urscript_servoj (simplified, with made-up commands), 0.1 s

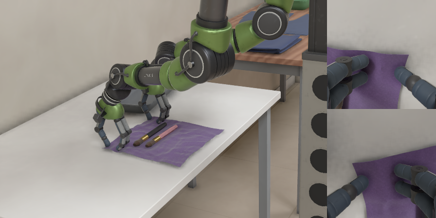R joints -20 7 69 -22 -41 -147, 539 -85 17, 0 0 -100, -100 3 0, 31, tips 0 -24 145, 12 24 146, -12 24 146. L joints -12 3 75 -18 -41 -152, 530 144 17, 0 -1 -100, 99 10 0, 31, tips 0 25 145, 12 -24 146, -12 -24 146. Torso joints 779. Base. Camera -515 1271 718, 56 -75 -37, -81 -58 -7
right: servoj([-0.3449, 0.1308, 1.2126, -0.3759, -0.7142, -2.5585])
right: rq_move(192)
right: set_thumb([0.000, -0.024, 0.145])
right: set_index([0.012, 0.024, 0.146])
right: set_middle([-0.012, 0.024, 0.146])
left: servoj([-0.2171, 0.0601, 1.3008, -0.3091, -0.7106, -2.6523])
left: rq_move(192)
left: set_thumb([0.000, 0.025, 0.145])
left: set_index([0.012, -0.024, 0.146])
left: set_middle([-0.012, -0.024, 0.146])
set_torso([0.779])
set_base([0.000, 0.000, 0.0000])

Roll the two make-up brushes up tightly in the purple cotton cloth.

right: servoj([-0.3443, 0.1326, 1.2074, -0.3750, -0.7128, -2.5581])
right: rq_move(190)
right: set_thumb([0.000, -0.025, 0.146])
right: set_index([0.012, 0.023, 0.146])
right: set_middle([-0.012, 0.024, 0.147])
left: servoj([-0.2169, 0.0622, 1.2925, -0.3079, -0.7101, -2.6521])
left: rq_move(190)
left: set_thumb([0.000, 0.025, 0.146])
left: set_index([0.012, -0.024, 0.147])
left: set_middle([-0.012, -0.024, 0.147])
set_base([0.000, 0.000, 0.0002])
